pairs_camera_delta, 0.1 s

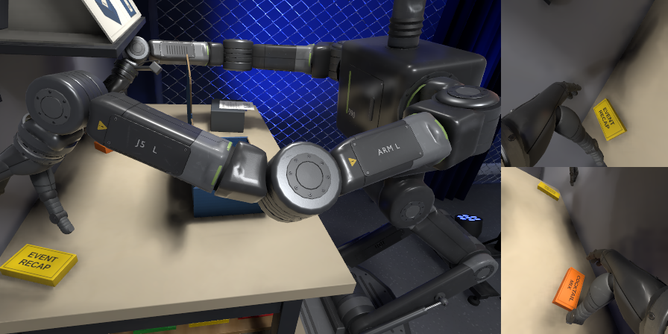R -389 -113 875, -13 90 42, -53 30 -79, 96, tips 15 -18 120, 21 112 120, 4 113 122, -13 113 119, -28 110 98. L -342 82 476, -11 94 31, 98 16 -13, 96, tips 14 26 116, 21 -120 117, 4 -115 120, -13 -113 118, -29 -108 100. Base. Camera 1234, 8 -86 -50

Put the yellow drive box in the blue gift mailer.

R: position x=+1 y=+0 z=+0 thumb thumb_x=+0 thumb_y=+0 thumb_z=+0 middle middle_x=+0 middle_y=+0 middle_z=+0 ring ring_x=+0 ring_y=-1 ring_z=+0 little little_x=+0 little_y=+0 little_z=+0 | L: position x=+0 y=-1 z=+0 rotation rx=-0.1 ry=-0.1 rz=+0.2 thumb thumb_x=+3 thumb_y=+11 thumb_z=-10 index index_x=+0 index_y=-10 index_z=-10 middle middle_x=+0 middle_y=-11 middle_z=-9 ring ring_x=+1 ring_y=-15 ring_z=-11 little little_x=-1 little_y=-14 little_z=-14 | base forward=+0 left=+0 turn_left=+0.1
